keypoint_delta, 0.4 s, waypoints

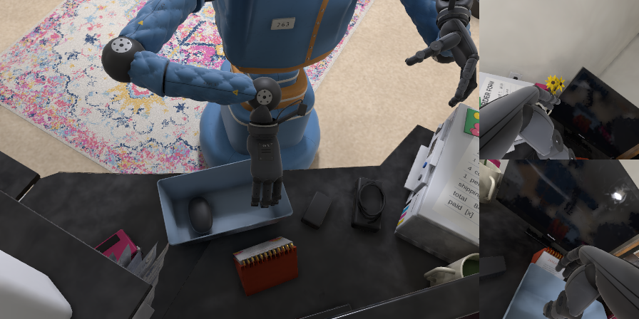R 85 853 381, -5 99 -13, 8 -13 -99, 58, tips 17 9 124, 27 84 125, 6 84 125, -16 84 121. L 422 652 542, -70 32 -64, -69 -6 72, 96, tips 17 13 122, 29 -106 124, 6 -107 125, -18 -107 121. Camera 1009, 2 88 47, 100 -3 0

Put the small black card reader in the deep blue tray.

R557505507461497495530503506t500499500i500500500m500500500r500499500 L500500500500500500500500500
